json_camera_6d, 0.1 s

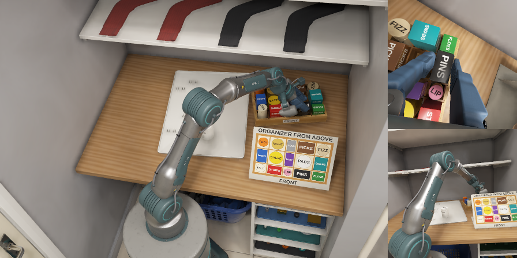R 466 -89 1828, 68 44 59, 1 79 -61, 37. Base. Camera 1526, -9 -60 -79
{"arm": {"position": [0.466, -0.089, 1.828], "rotation": [0.735, -0.420, -0.532, 0.013, 0.794, -0.608], "gripper": 0.037}, "base": [0.000, 0.000, 0.000]}

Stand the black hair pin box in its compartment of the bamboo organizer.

{"arm": {"position": [0.468, -0.079, 1.840], "rotation": [0.735, -0.420, -0.532, 0.014, 0.794, -0.608], "gripper": 0.034}, "base": [0.000, 0.000, 0.000]}
